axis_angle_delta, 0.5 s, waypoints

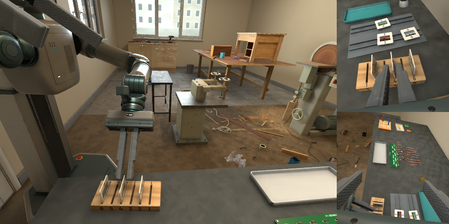R 483 -507 1172, 84 -5 -54, 0 -100 9, 128. L 521 -470 858, 3 -76 -65, -100 -4 0, 14. Camera 630 -757 1180, -1 90 -44, 100 3 3

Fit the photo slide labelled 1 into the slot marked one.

right position: 0.0 0.0 0.0; rotation: -0.55 -0.80 0.25 0.1
left position: 0.0 -0.6 -0.5; rotation: -0.65 -0.35 0.68 0.7
